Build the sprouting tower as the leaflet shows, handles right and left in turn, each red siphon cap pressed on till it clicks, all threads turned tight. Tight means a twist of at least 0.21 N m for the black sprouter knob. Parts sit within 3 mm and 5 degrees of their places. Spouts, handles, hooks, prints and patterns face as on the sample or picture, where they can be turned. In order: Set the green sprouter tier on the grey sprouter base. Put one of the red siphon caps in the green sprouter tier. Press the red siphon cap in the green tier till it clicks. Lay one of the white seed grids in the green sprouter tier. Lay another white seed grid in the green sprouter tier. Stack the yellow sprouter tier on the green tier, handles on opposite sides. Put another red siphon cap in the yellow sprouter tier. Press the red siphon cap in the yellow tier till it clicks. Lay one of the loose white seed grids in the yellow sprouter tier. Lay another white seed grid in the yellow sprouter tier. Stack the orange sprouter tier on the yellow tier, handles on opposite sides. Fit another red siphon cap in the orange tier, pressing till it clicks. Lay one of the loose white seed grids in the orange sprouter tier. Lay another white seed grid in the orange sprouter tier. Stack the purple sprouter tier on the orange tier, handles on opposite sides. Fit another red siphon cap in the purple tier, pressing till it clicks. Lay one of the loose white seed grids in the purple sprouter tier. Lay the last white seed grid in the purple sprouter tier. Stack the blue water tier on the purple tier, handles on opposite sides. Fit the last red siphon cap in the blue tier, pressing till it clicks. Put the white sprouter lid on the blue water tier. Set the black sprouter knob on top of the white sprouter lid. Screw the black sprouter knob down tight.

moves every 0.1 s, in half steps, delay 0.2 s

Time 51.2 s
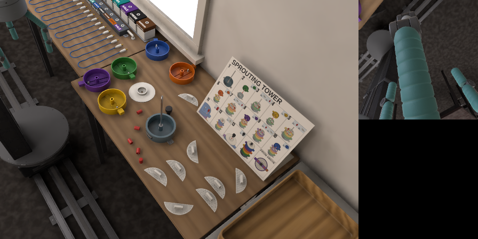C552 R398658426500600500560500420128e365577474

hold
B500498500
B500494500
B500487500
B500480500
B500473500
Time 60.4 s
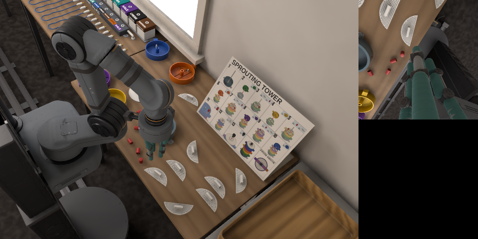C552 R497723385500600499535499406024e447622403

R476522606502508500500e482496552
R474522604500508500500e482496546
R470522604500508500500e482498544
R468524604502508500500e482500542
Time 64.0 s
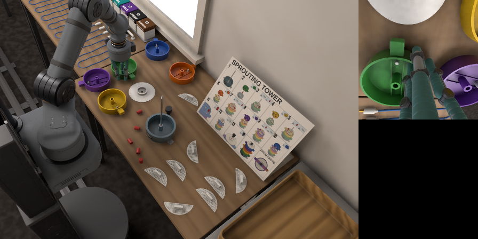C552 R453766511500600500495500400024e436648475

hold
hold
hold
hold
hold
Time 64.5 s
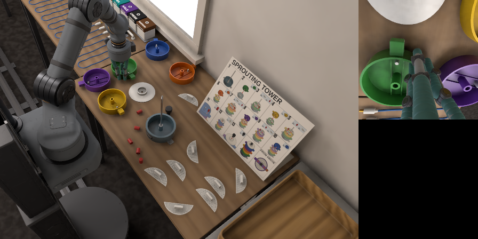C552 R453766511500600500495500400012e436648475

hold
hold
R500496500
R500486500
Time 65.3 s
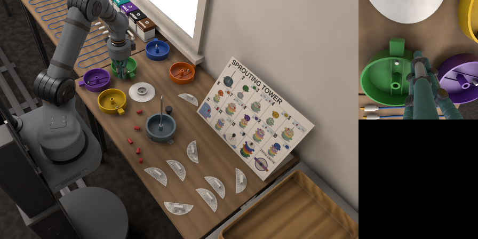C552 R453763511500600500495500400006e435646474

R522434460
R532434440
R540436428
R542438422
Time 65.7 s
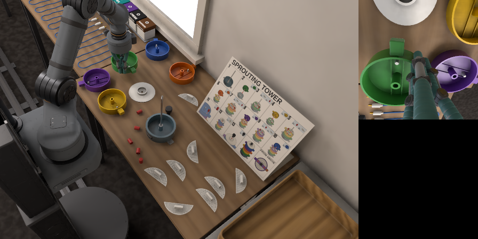C552 R456750507500600500495500400006e435638466

R542440420
R542442418
R544442418e494476440
R544440420
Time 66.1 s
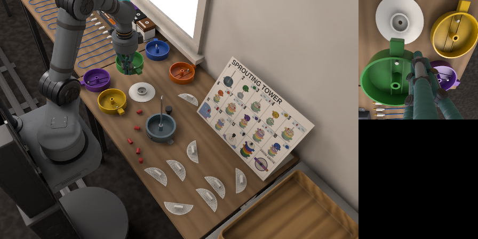C552 R464736491500600501495501400006e436628451

R542440422
R544442420
R546444418
R546444418
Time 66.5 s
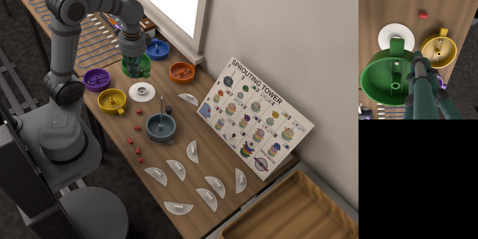C552 R473723474500600501495501400006e434623438

R546448416
R546454414
R550462410
R552472408
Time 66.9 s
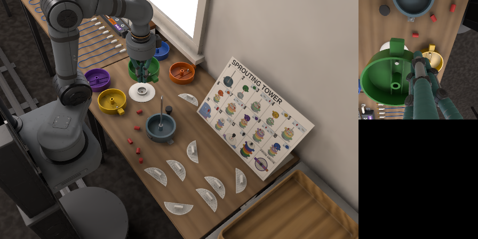C552 R483712456500600501495501400006e433621428

R552486408
R550498410
R542506420
R532506442
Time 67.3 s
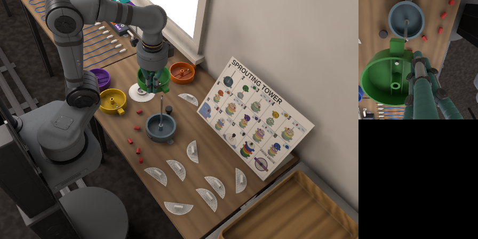C552 R494705437500600501495501400006e437621423

R520504464
hold
hold
hold
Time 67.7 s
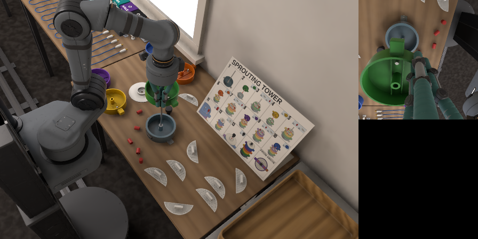C552 R501707423500600500495500400006e443621421

hold
R500506500502500500500
R500510502
R500512502
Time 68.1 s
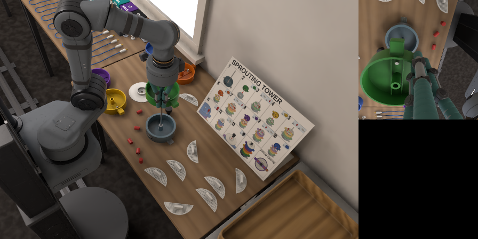C552 R501707423500600500495500400006e443621421

R500514500
R500516500
R500516500
R500516500
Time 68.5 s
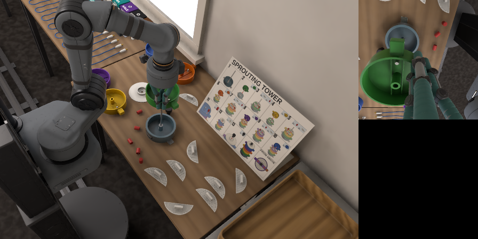C552 R501709423500600501495501400006e443621421

R500514500
R498508500
hold
R500500500
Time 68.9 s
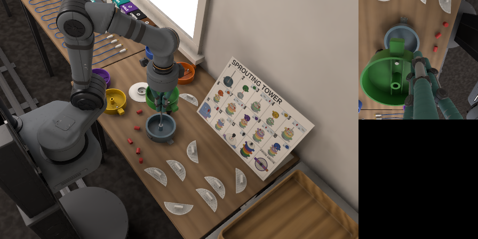C552 R501713423500600501495501400006e444621421

hold
R500504500
R500528500
R500556500
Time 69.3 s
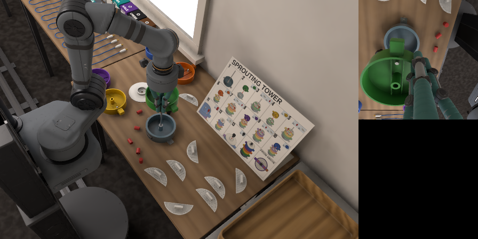C552 R501713423500600501495501400006e444621421

R500580500
R502592500502500498500
R500598500
R500598500
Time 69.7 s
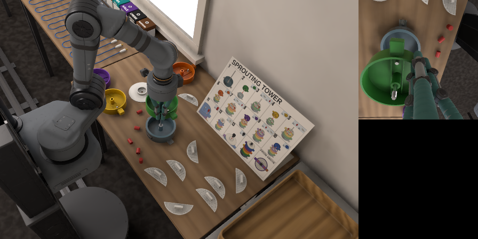C552 R501727423499600500495500400006e449621422

R500590502e562528508
R500580500
R498558500
R500538500
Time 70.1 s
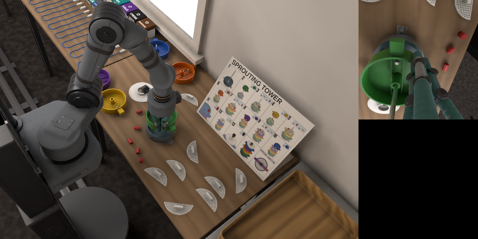C552 R501747423499600501495501400006e463625423

R502522500
R500512500
hold
hold
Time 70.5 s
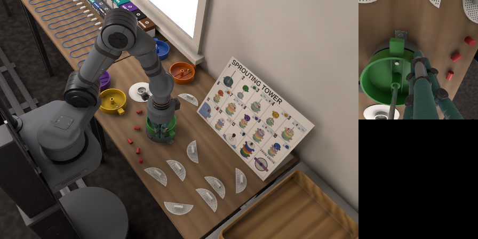C552 R501755423500600501495501400006e471630423

hold
R500500500500500500514
hold
hold
hold
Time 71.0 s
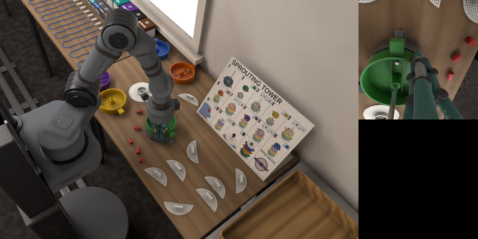C552 R501755423500600501495501400006e471630423

hold
hold
R500496500
R500488500
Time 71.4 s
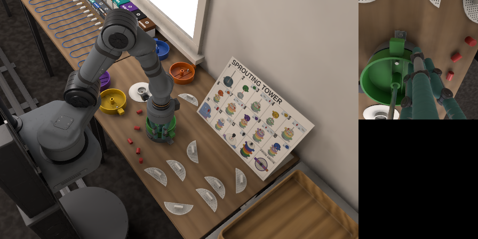C552 R500755423500600501495501400020e471630423

R500478500
R500468500
R500458500
R500450500
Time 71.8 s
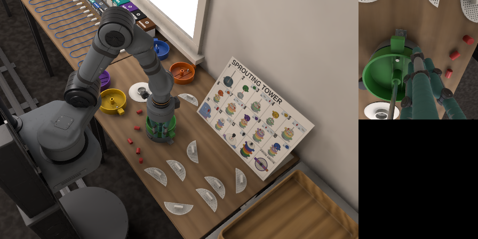C552 R501752423501600501495501400020e469629423

R492446502498490502500
R480442510498474502500
R466450518498454504500
R454464526496436506500
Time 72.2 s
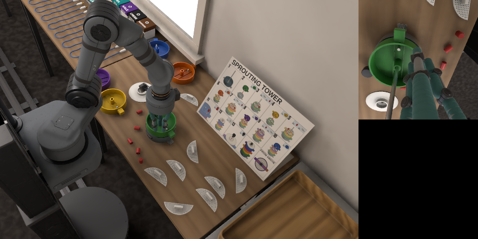C552 R499741424500600501500501400020e460624423

R454482532496426508500
R460500538498424510500
R466516540498426510500
R472524544500426510500
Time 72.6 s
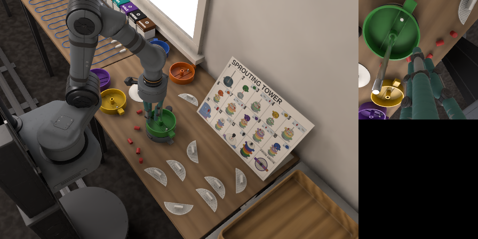C552 R491734430497600498546499411020e449622425

R478530548502424510500
R482534548502426510500
R482536548502426510500
R482538550504426512500
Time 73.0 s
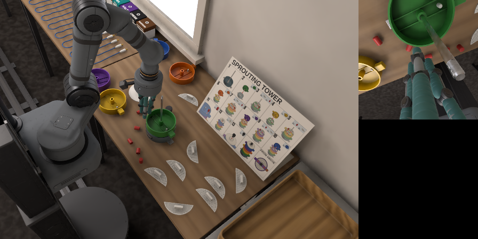C552 R485740439492599494586504450020e452623429

R484542552506426512500
R486544552506426512500
R488544552506426512500
R488544552508426514500
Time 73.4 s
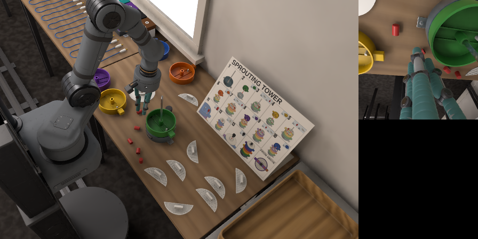C552 R481749450487599490599513503020e459627439

R488538546508436512500
R492528534506452510500
R494518520506470506500
R498508508
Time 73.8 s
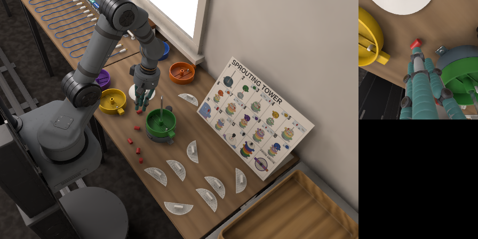C552 R479757460484598486583521552020e466634450

R502500502502498500500
hold
R500500500
R498510498500500500508
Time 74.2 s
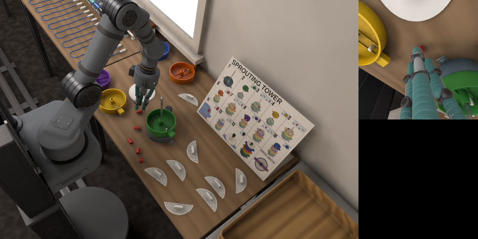C552 R478759462483598487577521560020e468636453

R496526496
R494536496500502500500
R494534496
R494524496
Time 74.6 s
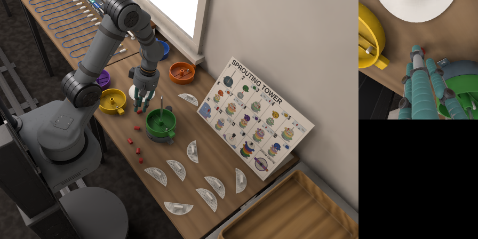C552 R478763462483598487577521559028e469637454

hold
hold
hold
R500500500500500500489
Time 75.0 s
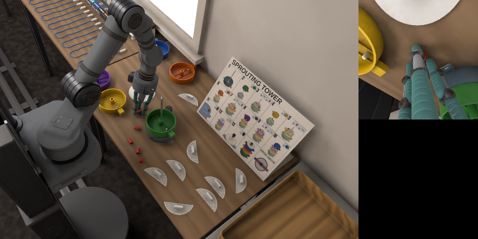C552 R477767461483598487578521559028e471640456

hold
hold
hold
hold
R500492500
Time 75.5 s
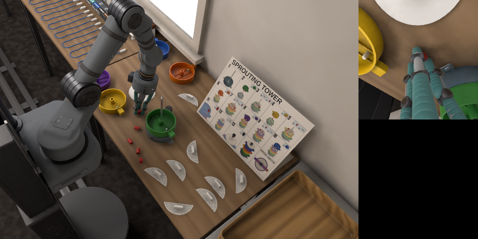C552 R477767461483598487578521559020e471640456

R500482500
R500468500
R502456500
R514448496500508500500e474474468
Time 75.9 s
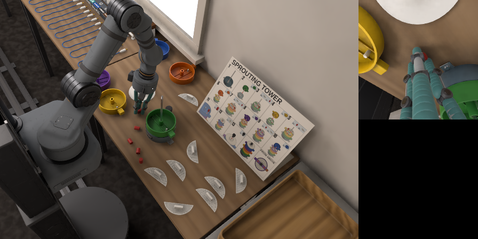C552 R477765461483598487578521559020e470639455

R530444492500520498500e480474462
R550442486500536496500
R570442480500550494500
R580446474502558496500
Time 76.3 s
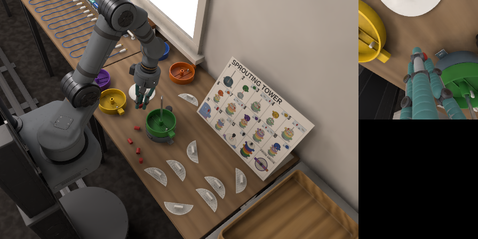C552 R480754460483598489582520554020e465633449

R584450470502564496500
R582460460502568496500
R576470450502570498500
R564484440502570500500
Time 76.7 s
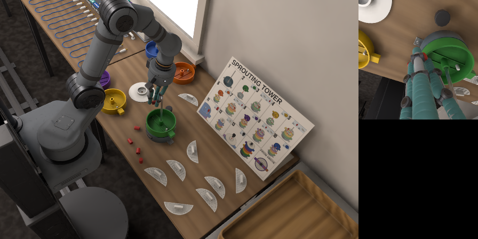C552 R496742456484599496597516517020e468629438

R552496430502570500500
R538510420502568502500
R526522412502568504500
R518530414502564504500
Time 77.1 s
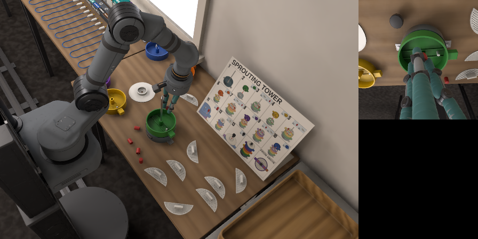C552 R510738443485599506593516466020e475629428

R512534424502556504500
R502532454502538504500
R496528484500520502500
R496518498498508500500
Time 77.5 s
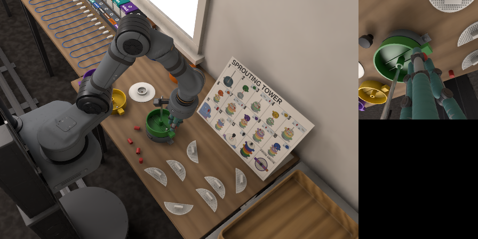C552 R514744425487598515566520428020e482630416

R498506502500502500500
hold
hold
hold
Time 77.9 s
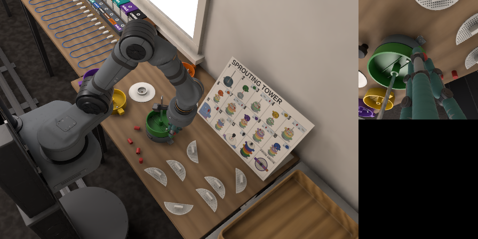C552 R513748423487598517559521422020e484631414

R494504506
R490508510
R490506512
R494502510
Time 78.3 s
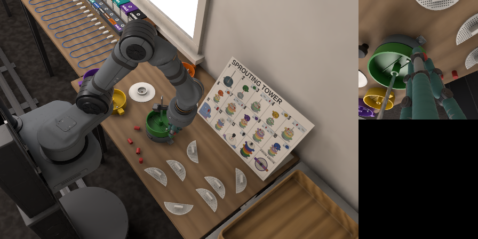C552 R513748424487598517559521422020e484631414

R496498508498500500500
R494494508496500498500
R492494510496500498500
R492494510496500498500
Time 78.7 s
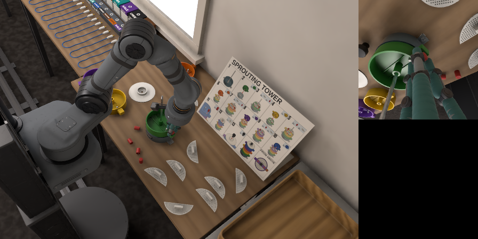C552 R512749425488598516559520422020e483631416

R492496510496500498507
R492496510496500498500
R490498512496500498500
R490500512496500498500
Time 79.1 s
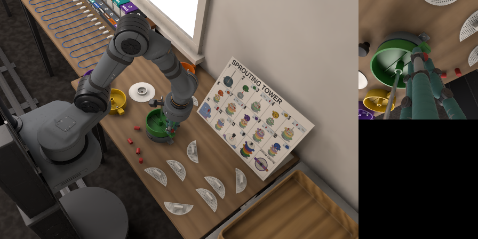C552 R511747426490599513559516421020e479630418

R490504512498500498500
R490506512498500498500
R490508512496500498500
R490510512
